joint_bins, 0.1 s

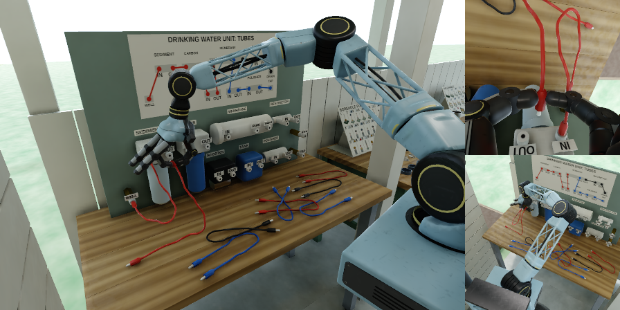R joints 25 58 75 94 -61 63 -24, 760 271 255, 13 16 -98, 8 98 17, 8, tips 0 -18 157, 30 127 154, 0 14 159, -30 126 156. Torso joints 535. Base. Camera 8 627 636, 71 -58 -39, -64 -76 -3

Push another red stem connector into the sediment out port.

127 131 127 123 127 130 123 0 128 128 128 128 128 128 128 128 128 128 128 128 128 128 128 128
